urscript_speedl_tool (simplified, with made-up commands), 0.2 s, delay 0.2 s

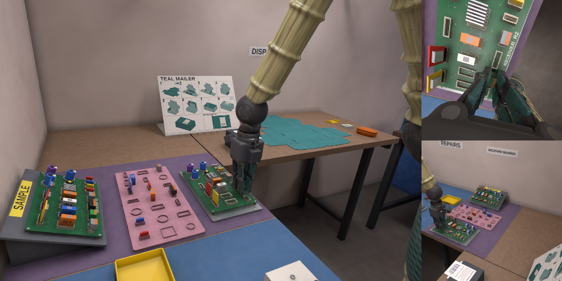R 120 404 682, -1 100 0, 91 0 42, 14. Base. Camera 448, 2 37 93, 100 -6 0

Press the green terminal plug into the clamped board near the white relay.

speedl(in_tool([0.000, 0.000, 0.023, 0.00, 0.00, 0.00]), a=5)
rq_move(255)
set_base([0.000, 0.000, 0.00])
